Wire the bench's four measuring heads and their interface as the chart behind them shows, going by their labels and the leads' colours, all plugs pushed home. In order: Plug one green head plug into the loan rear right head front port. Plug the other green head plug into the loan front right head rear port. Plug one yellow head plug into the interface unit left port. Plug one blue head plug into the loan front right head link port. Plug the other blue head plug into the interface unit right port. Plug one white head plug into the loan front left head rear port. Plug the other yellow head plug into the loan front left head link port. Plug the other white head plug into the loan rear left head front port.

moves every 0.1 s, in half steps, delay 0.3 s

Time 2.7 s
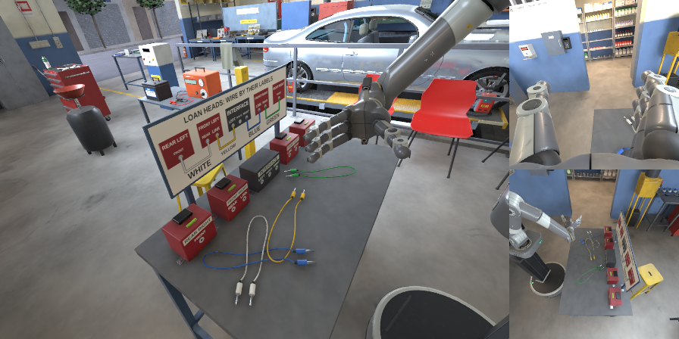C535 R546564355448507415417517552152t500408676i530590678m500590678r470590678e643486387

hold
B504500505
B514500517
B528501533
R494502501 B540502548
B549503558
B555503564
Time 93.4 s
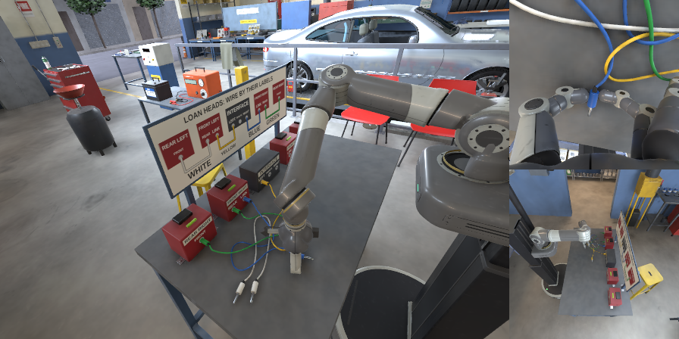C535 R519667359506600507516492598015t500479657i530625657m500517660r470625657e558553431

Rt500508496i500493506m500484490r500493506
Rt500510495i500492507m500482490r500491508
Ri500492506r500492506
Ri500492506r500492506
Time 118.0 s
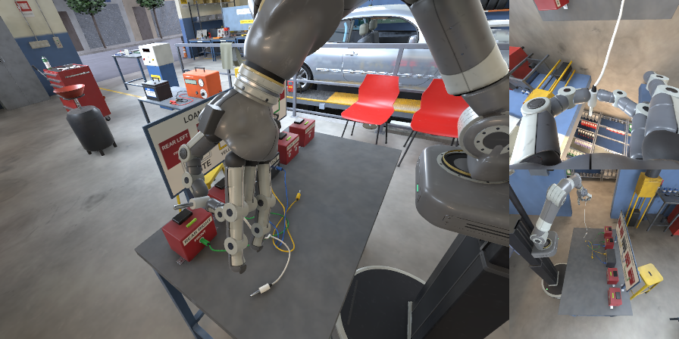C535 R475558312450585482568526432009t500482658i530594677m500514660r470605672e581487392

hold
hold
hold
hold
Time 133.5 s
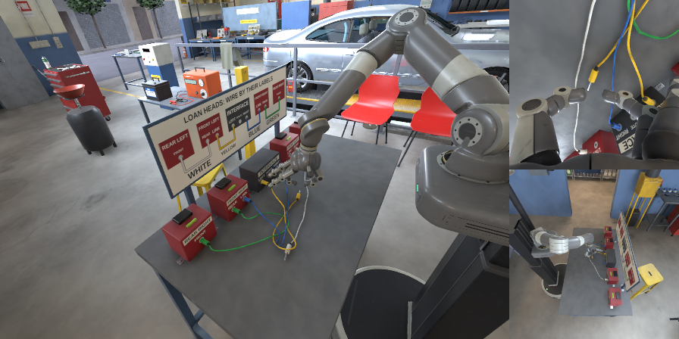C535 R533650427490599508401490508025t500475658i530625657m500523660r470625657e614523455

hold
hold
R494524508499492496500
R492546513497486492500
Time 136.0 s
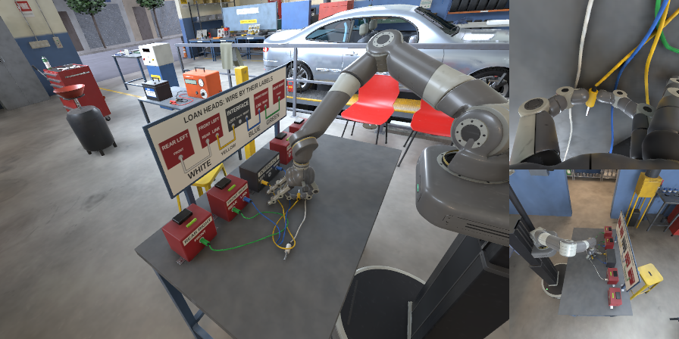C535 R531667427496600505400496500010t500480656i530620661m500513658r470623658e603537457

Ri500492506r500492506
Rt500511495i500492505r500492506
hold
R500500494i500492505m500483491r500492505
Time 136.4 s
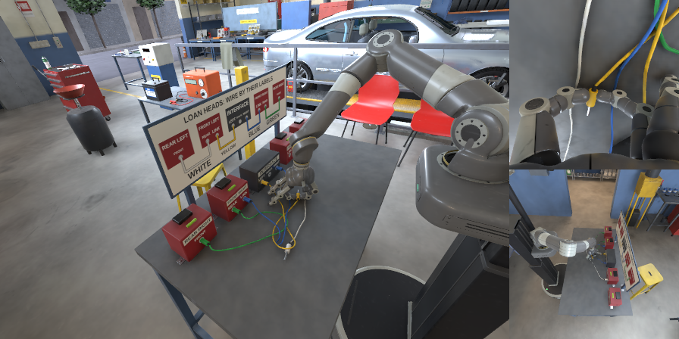C535 R531667427496600505400496500009t500481657i530616664m500513659r470617663e604537457

R495494487t500511495i500492505m500483490r500492505
R490482478i500492505r500492505
R487468470499498498500t500511495i500492505m500482490r500492505
R493446475504492505500i500492505r500492505e509464488
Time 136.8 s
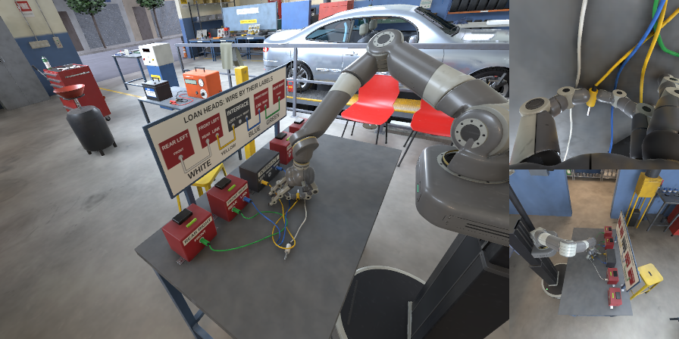C535 R530666426495600505400495500009t500481657i530611667m500513660r470611668e604536457

R502426487507484513500i500492504r500493504e536448489
R518422509508478516500
R532430531510474518500
R541446549514472514500i500496501r500498501
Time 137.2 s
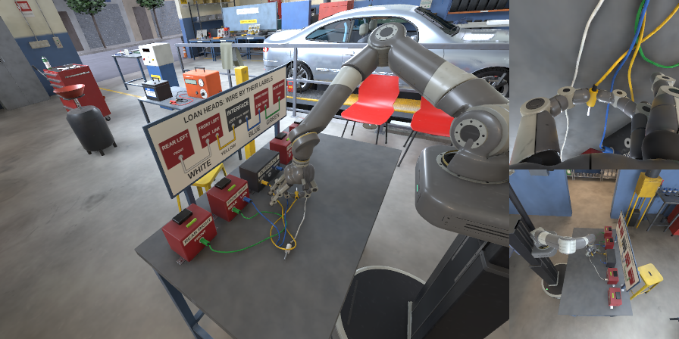C535 R528657421492600506400493496009t500481657i530602673m500513660r470601674e603532455

R544462559517472511500e586456485
R544474565515470507500
R544480571513468500500
R542484576511466494500
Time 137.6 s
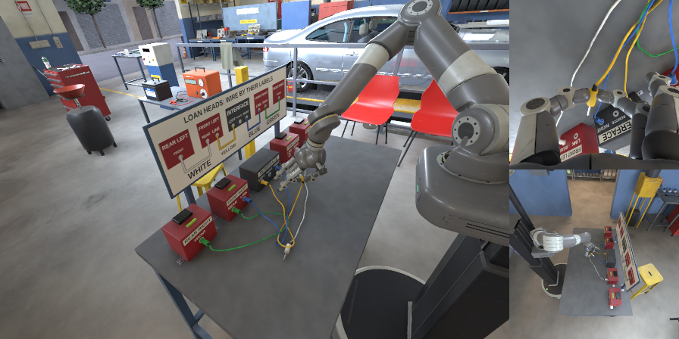C535 R535642429478597513405482474009t500481657i530595676m500514660r470598675e620517452

R536490578510466492500e545484488
R531496582510468492500e537496496
R527502584510468492500e530504500
R520506580505468490500e524516508
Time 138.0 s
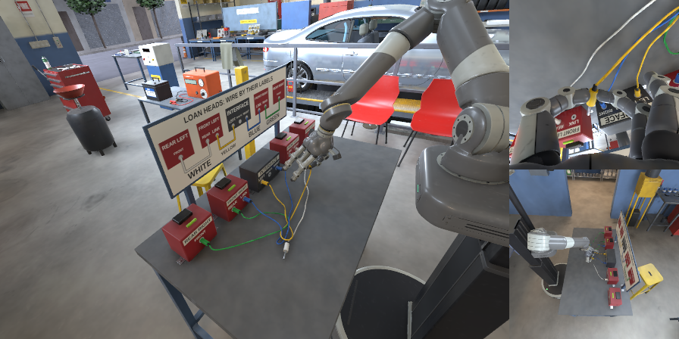C535 R544638445475596516415486449009t500481657i530594676m500514660r470597676e636510448

R514508576499470490500e519530519
R510512575492472490500e516544526
R504516573486474490500
R494522568482474491500
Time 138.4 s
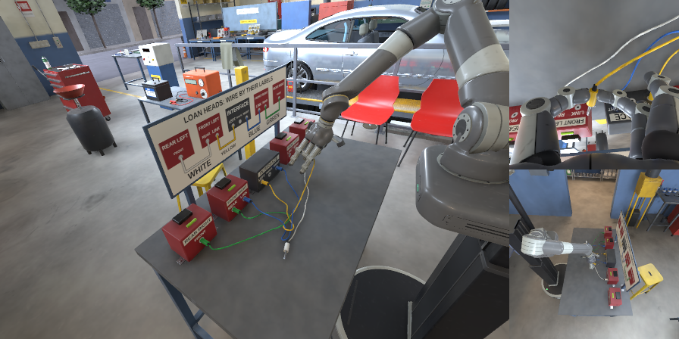C535 R550639463477596514430494429009t500482657i530594676m500514660r470597676e643511448

R480532564480474492500
R475542555481476494500
R475550538484480497500
R481552524490486497500
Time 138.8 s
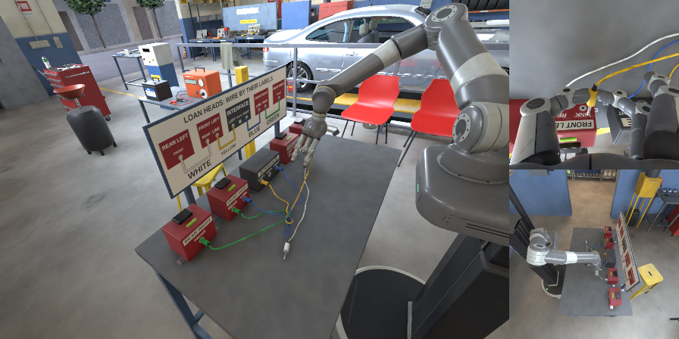C535 R550643479483598498445489417009t500482657i530594676m500514660r470597676e645523455

R486546514e476546515
R492534507e493532509
R499516503e497512503
R500502500e498500501
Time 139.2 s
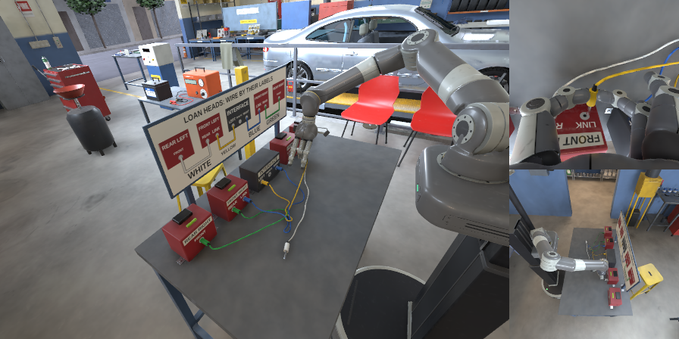C535 R545654486487598485456481412009t500482657i530594676m500514660r470597676e636539463

Re500498500
hold
R499500503
R493498509498498501500
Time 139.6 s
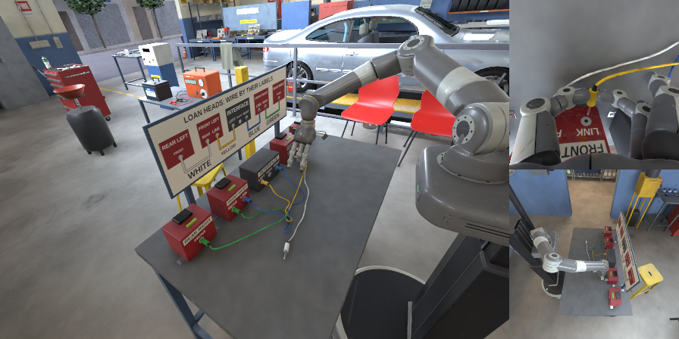C535 R544657487487598486456481412009t500482657i530594676m500514660r470597676e634543464

R485496512
R483498512
R486500509
R489500510
R487498511
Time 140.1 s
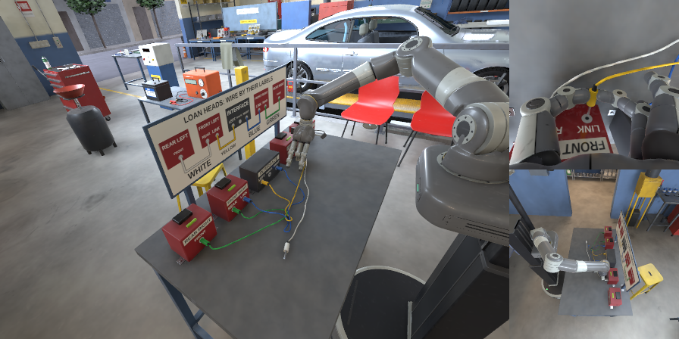C535 R543657488487598485457481412009t500482657i530594676m500514660r470597676e633544464

R483498512
R484500510
hold
R496500501500498500500
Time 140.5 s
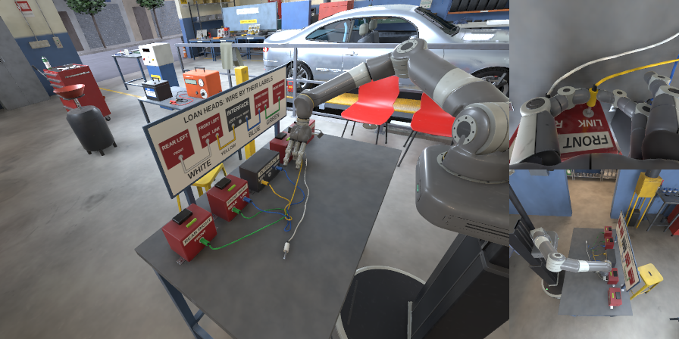C535 R540657491487598485457480412009t500482657i530594676m500514660r470597676e629545464

hold
R498500501
Rt500507497m500488494
R500500500501500502500t500502499m500497499
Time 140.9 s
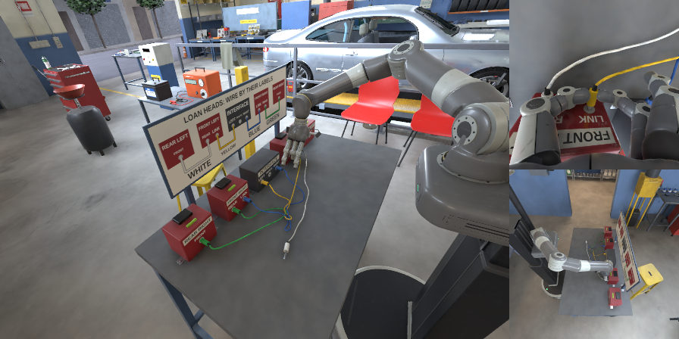C535 R538657492487598485457480412009t500482657i530594676m500514660r470597676e627546464

Rt500499500m500501500
R500500500503500503500t500498500m500502500
R502500499505502507500t500496499m500502499
R505502496507504514500t500494500i500504498m500505499r500503498
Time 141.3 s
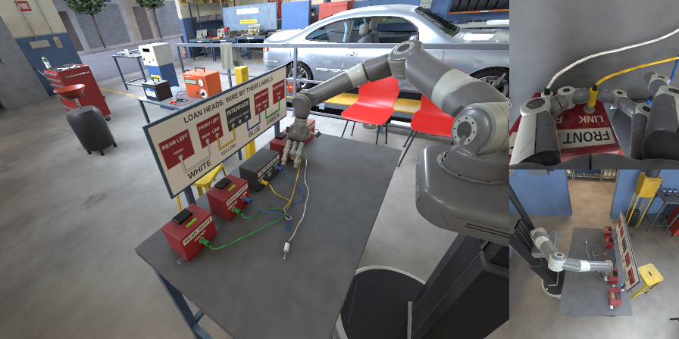C535 R538657492486598485457480412010t500481658i530594676m500514661r470597676e628546464

R511504494509506520500i500514493m500506499r500515491
R513504493511508524500i500522488m500504500r500520487
R513506495511508526500i500519489
R511506496511508526500i500513491r500513490e569508492
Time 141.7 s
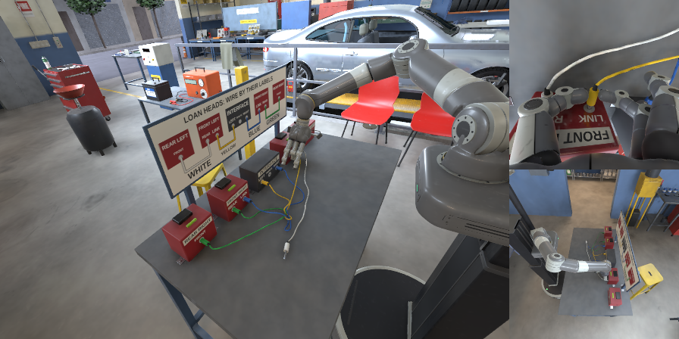C535 R538657492480597489457481412016t500478657i530594676m500518660r470598675e633545464

R510502492510506522500i500510492r500509493e559508492
R509502495505504513500t500499501i500508494r500507495
Rt500500501
Rt500501501i500502498r500501499
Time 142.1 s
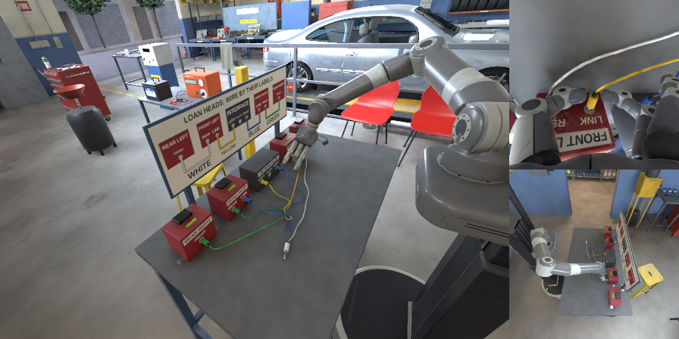C535 R539658491463593499455481413023t500475657i530616664m500521660r470617663e647545463

hold
Rt500505500m500495500
Rt500505500
R499502498t500505500m500495500
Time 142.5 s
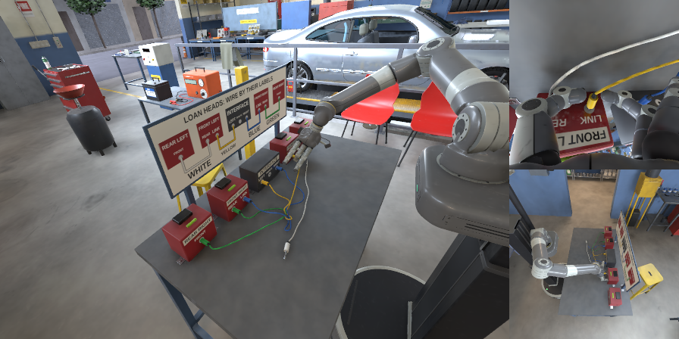C535 R540658490458591502455481413023t500475658i530624657m500522660r470623658e651546462

Rt500504500m500495500
Rt500504500m500495500
Rm500495500
Rt500499499m500494499
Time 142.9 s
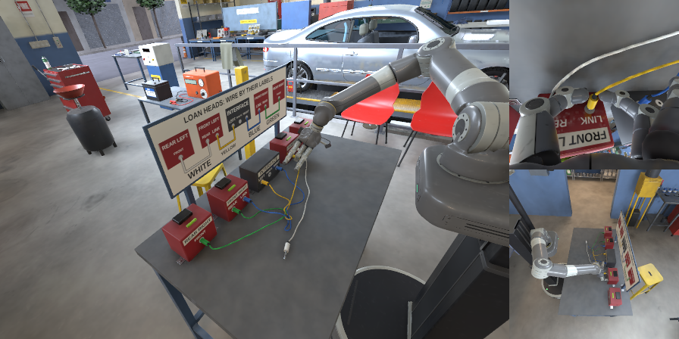C535 R540658490458591502455481413015t500479658i530624657m500517660r470622660e651546462

Rm500494499
Rm500494499
Rm500494500
Rm500494499
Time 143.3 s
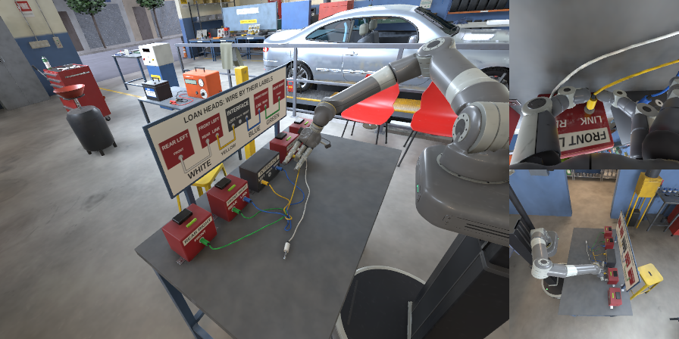C535 R540658490458591502455480413009t500482659i530624657m500514661r470622660e651546462

Rt500503499i500499501m500496498
Rt500506498i500496504m500493495r500499500
Rt500508497i500493506m500490494r500495504
Ri500492506m500490494r500492506
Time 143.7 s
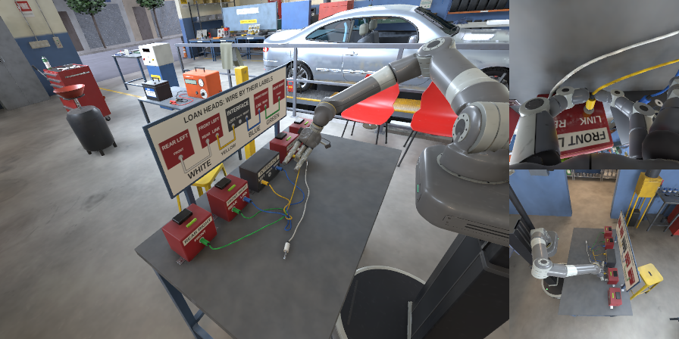C535 R540658490457590502455480413007t500480658i530624657m500510661r470622660e651546462

Ri500492506r500494505
Ri500492506r500496503
R498500501t500506497i500492505r500499501
R497500503i500492505r500498501
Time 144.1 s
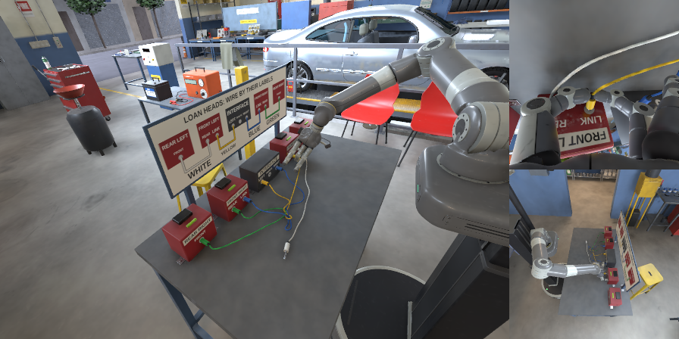C535 R540658490457590502454480413005t500482658i530618662m500510660r470614666e651546462

R493500505i500492505
R488500508i500492505
R485500512i500492505
R481500513i500492504
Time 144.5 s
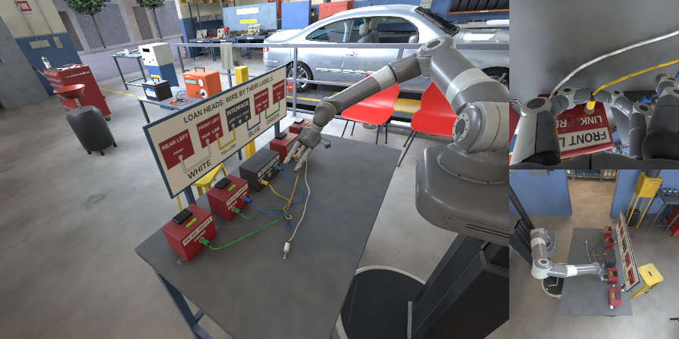C535 R540658490457590502454480413004t500482658i530609668m500510660r470609669e651546462

R478500516
R474498518
R473498520i500497501
R480500516
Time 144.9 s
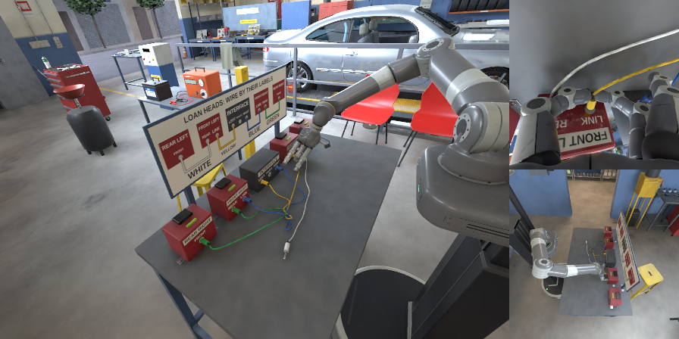C535 R540658491458591502454480414004t500483656i530599675m500510660r470603673e650546463

hold
hold
R494500506
R498500501
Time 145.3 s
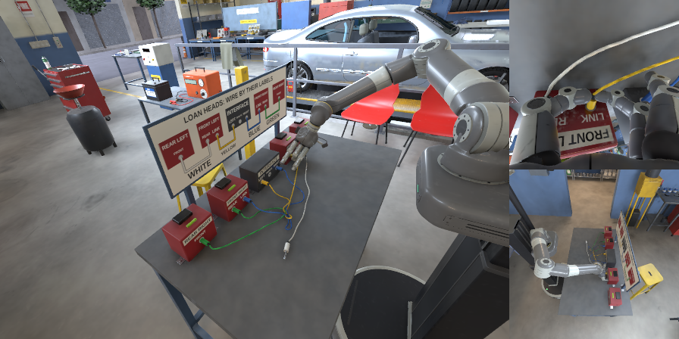C535 R537658492458591502453480414004t500483656i530595676m500510660r470603673e648547463

R500500500
hold
hold
Ri500501500r500504498
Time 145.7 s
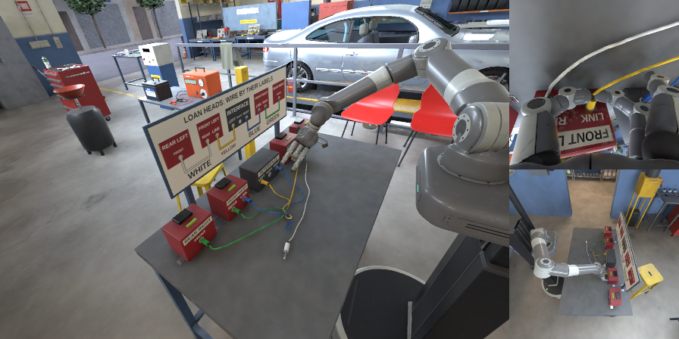C535 R537658492457590502454481413004t500483657i530594676m500510660r470603673e648546463

Rt500502499i500510495m500496497r500509494
Rt500496501i500520489m500506499r500516489
Rt500493501i500522486m500511500r500511492
Rt500492501i500516489m500512500r500509493
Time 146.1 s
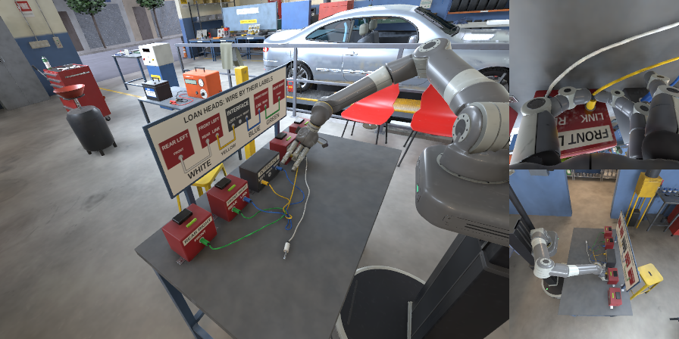C535 R538658492457590502454480413004t500483657i530594676m500510660r470604673e648547463

Rt500492502i500513490m500510500r500509492
Rt500492502m500504500
hold
Rm500499500r500502498
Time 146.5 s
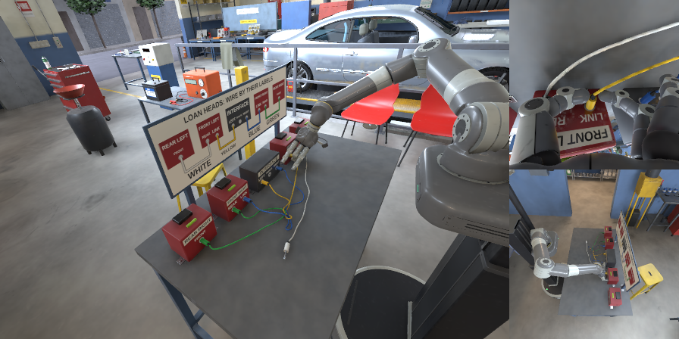C535 R537658492457590502454480413017t500479657i530616664m500519660r470618663e648546463

R502500506500498500500t500494501i500501499
R502496506
R506486504
R510472499t500495502
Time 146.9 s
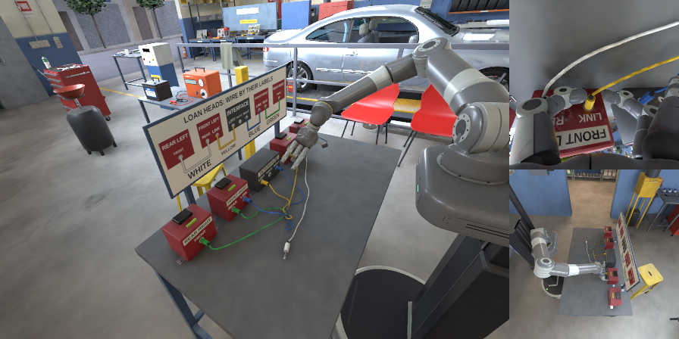C535 R537658491458591502454481413024t500476657i530624658m500524660r470624657e648546463

R512460485500496500500
R511450471503492497500t500502500e516460486
R505448447510488492500t500504499e502440480
R497454427516486490500
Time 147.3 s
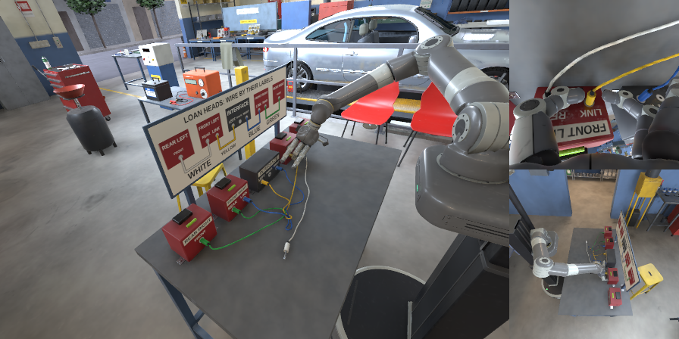C535 R538655492458591502455481413028t500472658i530625657m500523660r470624657e649544462

R488462411522482490500
R484470402528478488500t500502500e439406464
R481482399532474489500e427418462
R479490397533472491500e422436466
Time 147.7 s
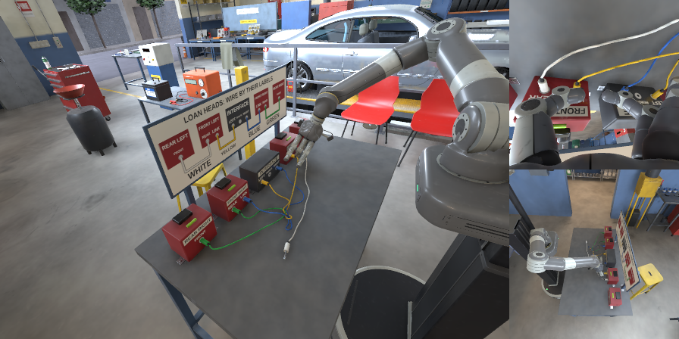C535 R540644481461592506461490408026t500474658i530625657m500523660r470625657e650530458

R476496396529468492500e429458474
R475498399523462492500e438474482
R475500401514456493500
R475500401510454492500
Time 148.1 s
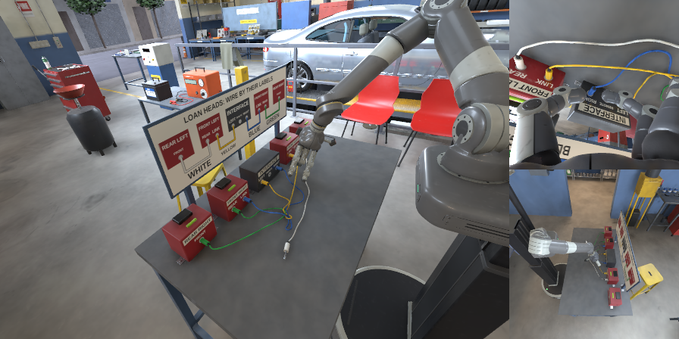C535 R536639458466592521480515403025t500475658i530625657m500523660r470625657e634512450

R478500402508452493500
R475500401508452493500e451488481
R476498402508452493500e449492482
R476500402506452494500
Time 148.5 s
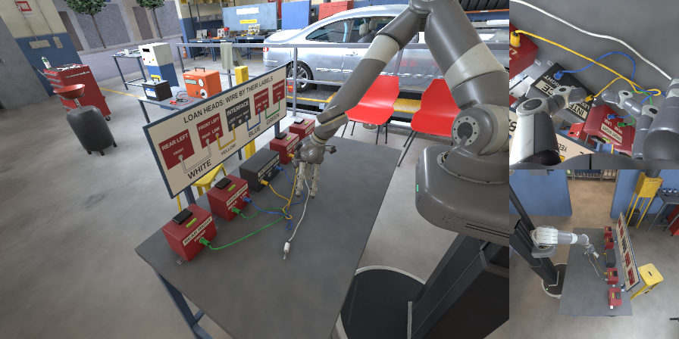C535 R530639436463590522513529405025t500475658i530625657m500523660r470625657e621507445

R474500401502452489500
R475500405498454482500e442490468
R474500416492460477500e448502480
R478504425489464474500e449520493
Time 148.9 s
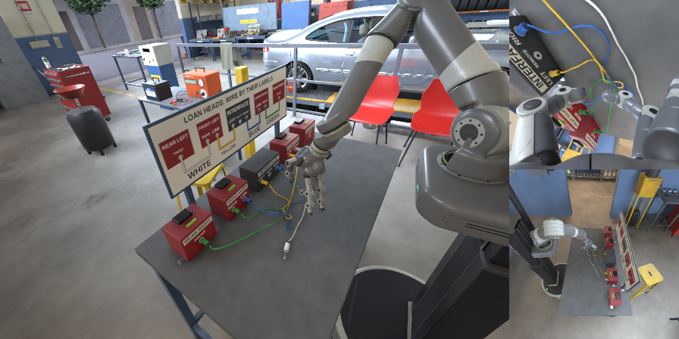C535 R525639414461591514548533419025t500475658i530625657m500523660r470625657e609504440

R478510425490466472500e437540503
R474520416492466467500e418558503
R474530414492466467500
R476538421496470472500
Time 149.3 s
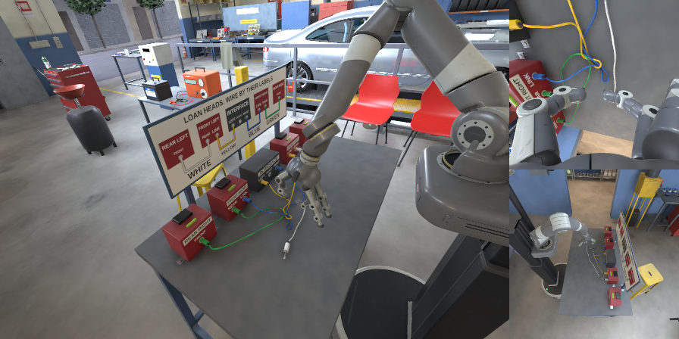C535 R520639394474597500576520438024t500475658i530625657m500523660r470625657e596504435

R484540438499478479500
R491542457500486487500
R494534477501492496500
R497516491
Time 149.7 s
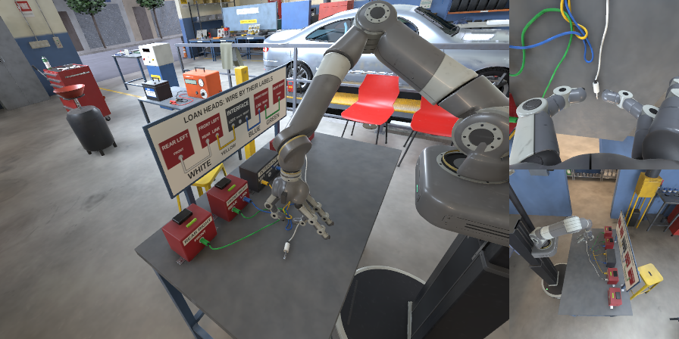C535 R515646376499600492591497459024t500475658i530625657m500523660r470625657e576518432

R501502497500500500500
hold
hold
R498518501500490500500
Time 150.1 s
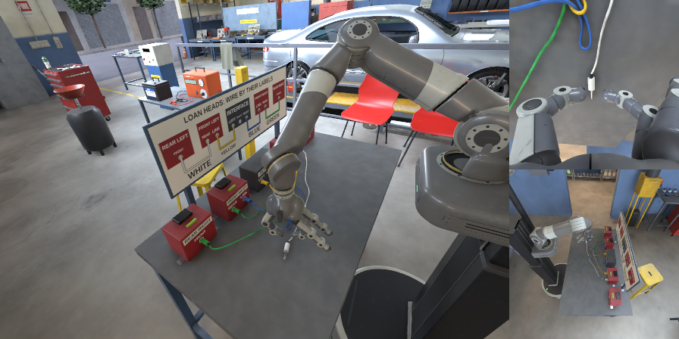C535 R514653369506600493594492466024t500475658i530625657m500523660r470625657e567525428

R496534501500480500500
R496540499500476500500e481532500
R496540499500476500500e481534500
R498538501500484500500
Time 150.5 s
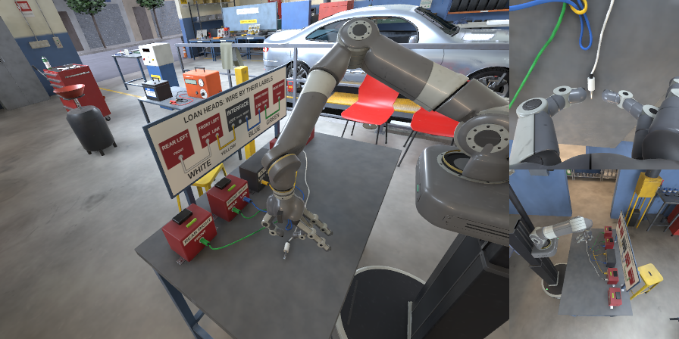C535 R514653369506600493594492467024t500475658i530625657m500523660r470625657e567526428

R500532500501494502500
R502526499
R500518500
R500508500500500500500
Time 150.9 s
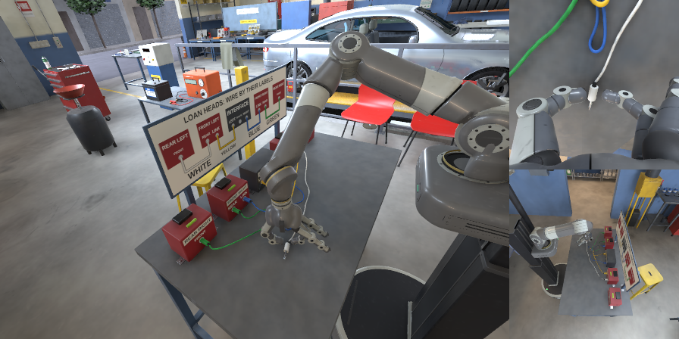C535 R513662369508599494598491484024t500475658i530625657m500523660r470625657e562533428

Rt500499501
hold
Rt500498502
Rt500501502m500496500
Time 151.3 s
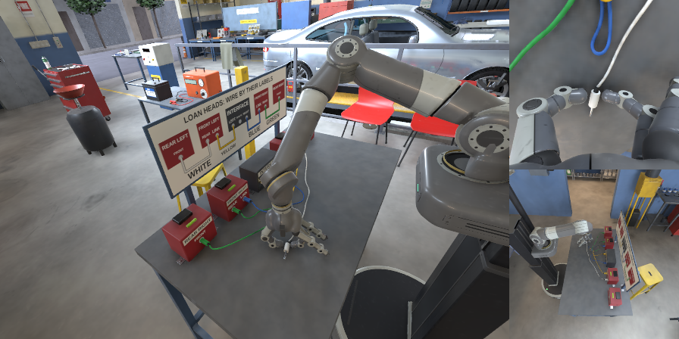C535 R513667369507600494599492485023t500477656i530625657m500523660r470625657e561534427

Rt500503501m500495500
hold
Rt500503501m500495500
Rm500495500
Rt500502501m500495500
Rt500498501m500499500
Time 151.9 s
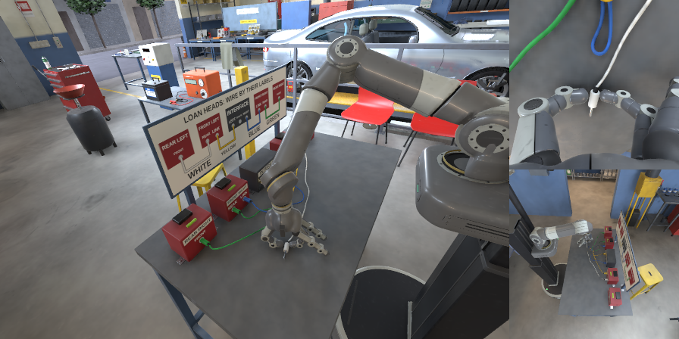C535 R512667369507600494599493485017t500479656i530625657m500519660r470625657e561534427

Rt500502499i500497503m500494496r500497503
Rt500506497i500493506m500488492r500493506
R502502499t500509496i500493506m500484490r500493506
Ri500492506m500486492r500492506
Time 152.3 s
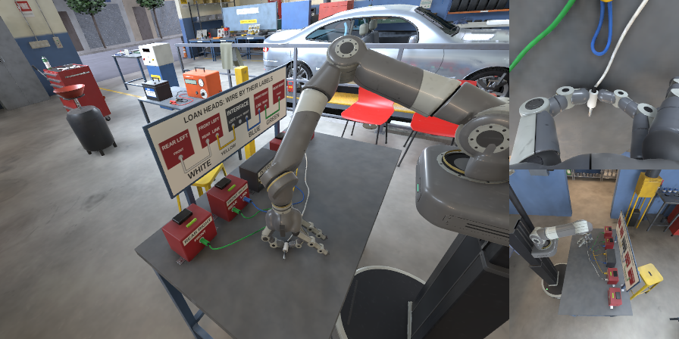C535 R513667369507600494599492485012t500480657i530625657m500516660r470625657e561534427

Rt500510497i500492506m500485493r500492506
Rt500510496i500492506r500492506
Ri500492505r500492505
Rt500510496i500492505m500484492r500492505
